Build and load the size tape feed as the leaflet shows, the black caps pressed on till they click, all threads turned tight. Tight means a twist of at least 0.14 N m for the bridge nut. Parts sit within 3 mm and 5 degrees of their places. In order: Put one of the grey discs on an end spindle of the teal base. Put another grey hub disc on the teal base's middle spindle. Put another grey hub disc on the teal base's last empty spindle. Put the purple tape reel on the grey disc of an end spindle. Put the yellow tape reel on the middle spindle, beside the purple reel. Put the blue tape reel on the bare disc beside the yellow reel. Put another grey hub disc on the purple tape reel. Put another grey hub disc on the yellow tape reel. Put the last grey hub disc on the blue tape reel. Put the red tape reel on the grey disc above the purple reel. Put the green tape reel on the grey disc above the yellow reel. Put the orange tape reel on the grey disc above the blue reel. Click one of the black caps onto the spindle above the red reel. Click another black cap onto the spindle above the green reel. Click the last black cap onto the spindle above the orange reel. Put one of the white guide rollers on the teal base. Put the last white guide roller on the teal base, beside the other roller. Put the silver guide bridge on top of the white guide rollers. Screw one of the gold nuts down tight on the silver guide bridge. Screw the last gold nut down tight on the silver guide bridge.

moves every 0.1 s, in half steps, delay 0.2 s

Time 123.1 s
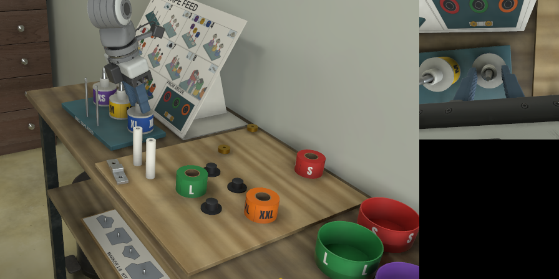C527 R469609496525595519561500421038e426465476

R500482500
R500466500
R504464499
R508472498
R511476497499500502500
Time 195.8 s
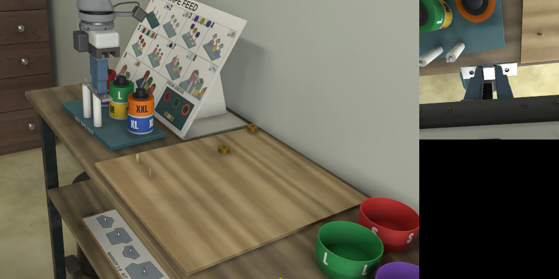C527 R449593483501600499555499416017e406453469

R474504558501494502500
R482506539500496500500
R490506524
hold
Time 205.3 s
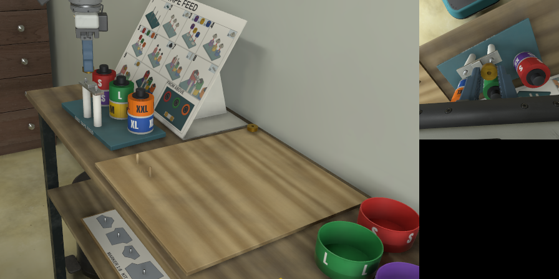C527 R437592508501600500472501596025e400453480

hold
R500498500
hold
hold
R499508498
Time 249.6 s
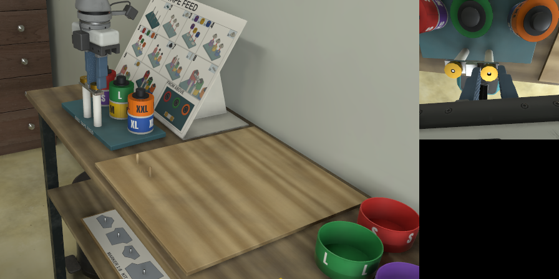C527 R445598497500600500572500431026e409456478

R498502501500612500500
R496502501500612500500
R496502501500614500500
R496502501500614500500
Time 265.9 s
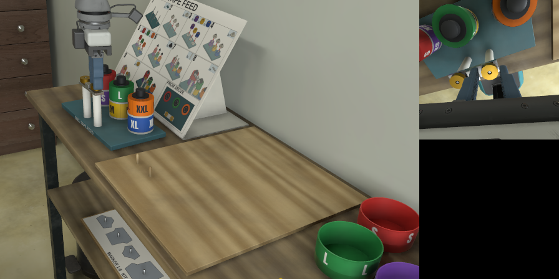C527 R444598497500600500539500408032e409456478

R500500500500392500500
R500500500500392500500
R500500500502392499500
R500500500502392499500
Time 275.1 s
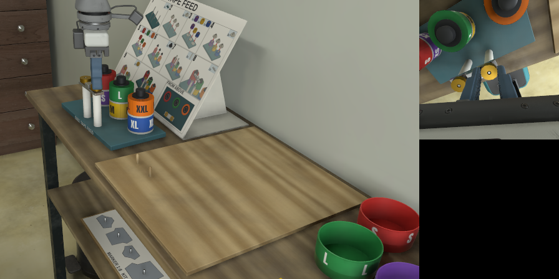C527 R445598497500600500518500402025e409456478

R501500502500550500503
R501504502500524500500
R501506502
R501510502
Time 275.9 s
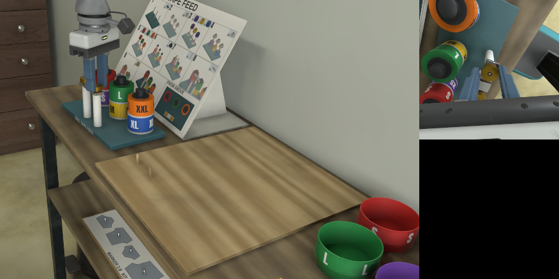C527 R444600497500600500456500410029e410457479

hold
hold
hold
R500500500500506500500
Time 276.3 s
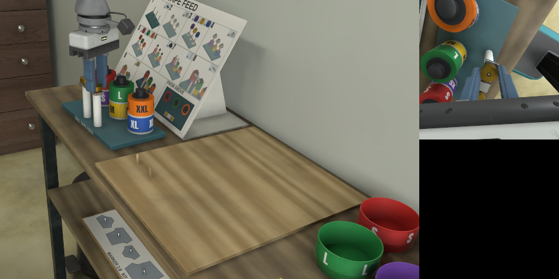C527 R444600497500600500456500410027e410457479

R500500500500530500500
R500500500500554500500
R500500500500568500500
R500500500500566500500
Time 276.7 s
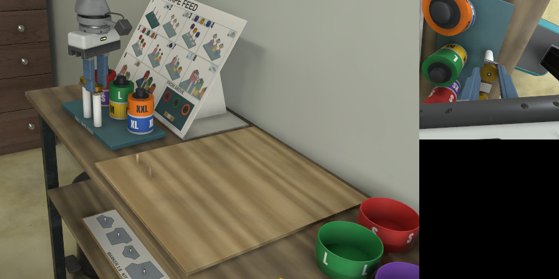C527 R444600497500600500444500417026e410457479

R500500500500540500500
R500500500500514500500
hold
hold
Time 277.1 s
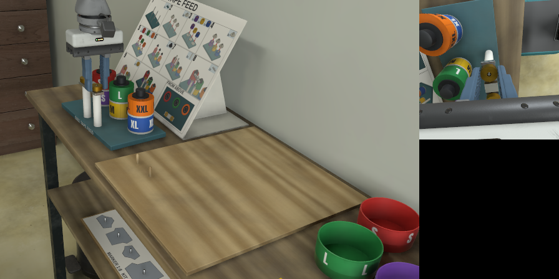C527 R444600497500600500418500443025e410457479

R500500500500542500500
R500500500500578500500
R500500500500558500500
R500500500498522501500
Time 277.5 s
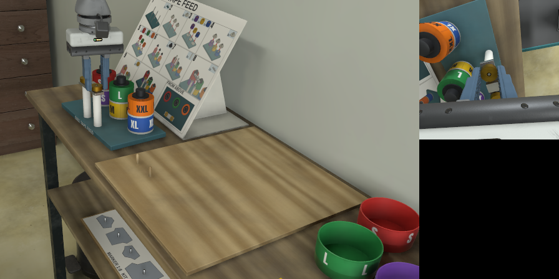C527 R444600497500600500411500455025e410457479

hold
R500500500500502500500
hold
R500500500500502500510
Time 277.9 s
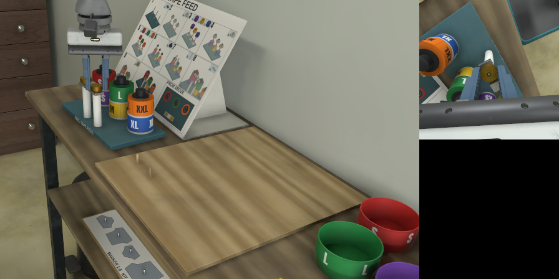C527 R444600497500600500402500478025e410457479

R500500500500502500507
hold
hold
R500500500500494500500
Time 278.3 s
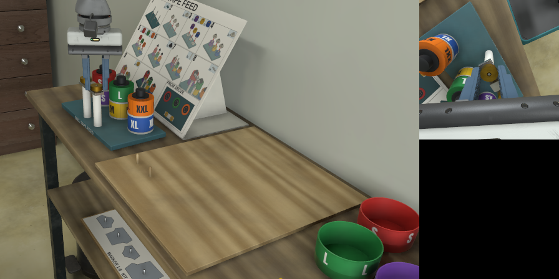C527 R444600497500600500402500479026e410457479

R500500500500466500500
R500500500500438500500
R500498500500424500500
R498498501500420500500
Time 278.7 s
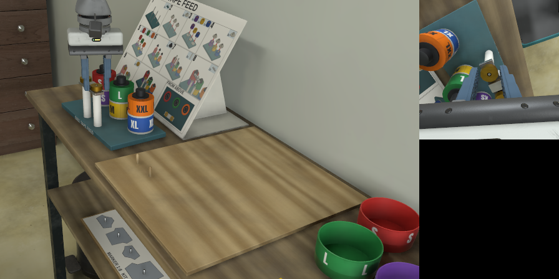C527 R444600497500600500407500463032e410457479

R498500501502420501500
R500500500502426501500
R502500499500454500500
R500500500500482500500
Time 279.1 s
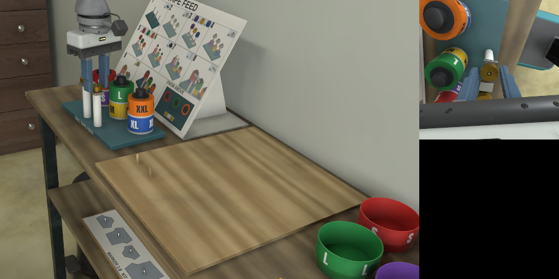C527 R444600497500600500438500421032e410457479

hold
R499500498500500500480
hold
hold
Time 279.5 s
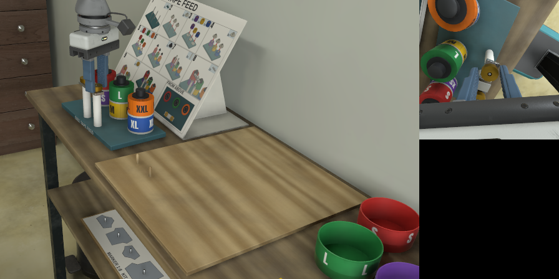C527 R444600497500600501457500410032e410457479

hold
R500498500500506500500
R500498500500530500500
R500498500500556500500
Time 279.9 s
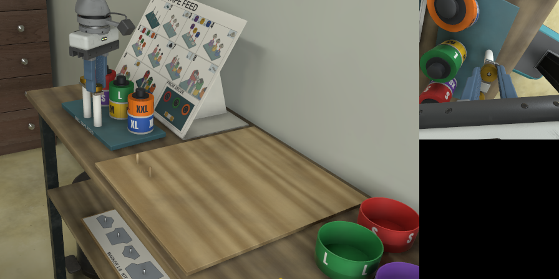C527 R444600497500600500456500410024e410457479

R500500500499570498500
R500500500498566499500
R500500500500542500500
hold
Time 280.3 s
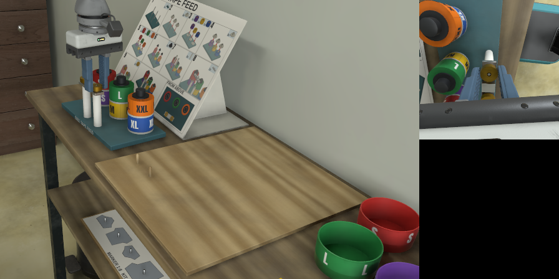C527 R444600497500600500429500430027e410457479

R500500500500504500500
hold
hold
R500500500500542500500
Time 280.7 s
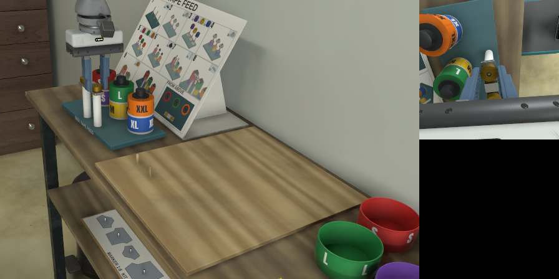C527 R444600497500600500417500444026e410457479

R500500500500578500500
R500500500500558500500
R500500500500522500500
hold
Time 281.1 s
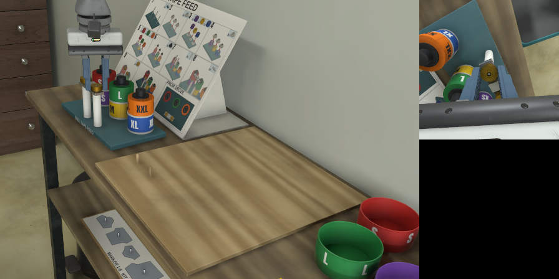C527 R444600497500600500403500475026e410457479

hold
R500500500500502500515
hold
hold
hold
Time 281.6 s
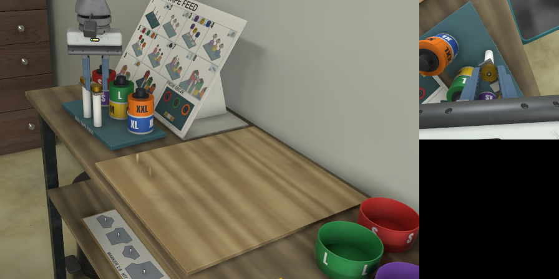C527 R444600497500600500402500479025e410457479

hold
hold
R499488498500496500500
R499472498500490500500
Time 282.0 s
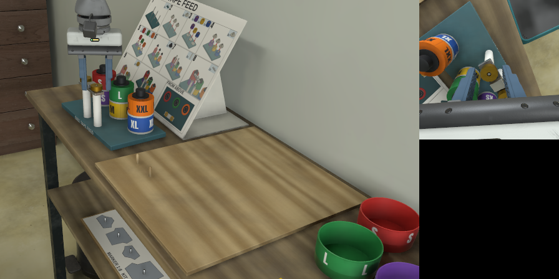C527 R444600497500600500402500480040e410457479

R498450499500484500500
R495432497500478500530
R486422489500472500500
R476422482500472500500
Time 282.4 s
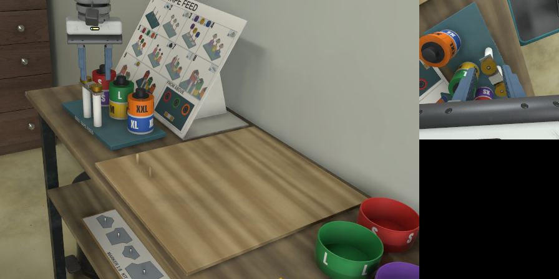C527 R444592497500600500404500471040e405454476

R469432480500474500500
R469446480499478502500
R479466485499486502500
R489480491500492500500
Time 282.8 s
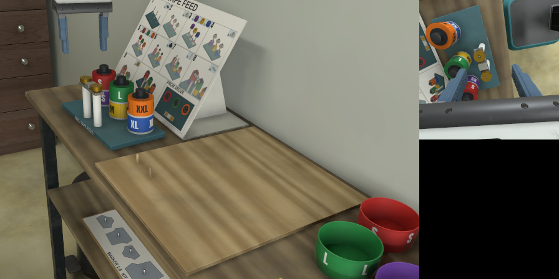C527 R439576493501600501412501452070e387447466

R494492495500496500500
hold
R500500500
hold
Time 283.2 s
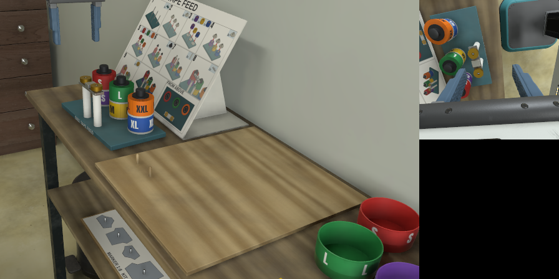C527 R436572491500600500415500447070e380446462

hold
hold
hold
hold
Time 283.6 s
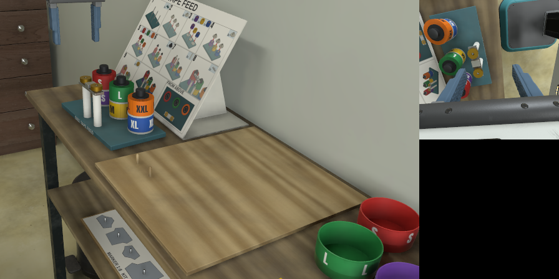C527 R436572492500600500415500447070e380446462

hold
hold
hold
hold
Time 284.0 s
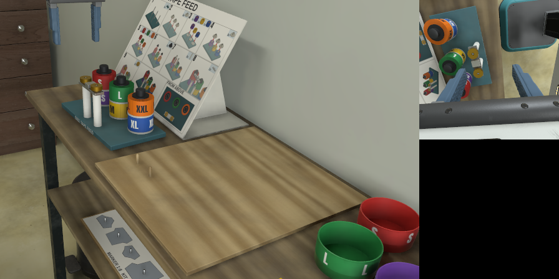C527 R436572492500600500415500447070e380446462

done
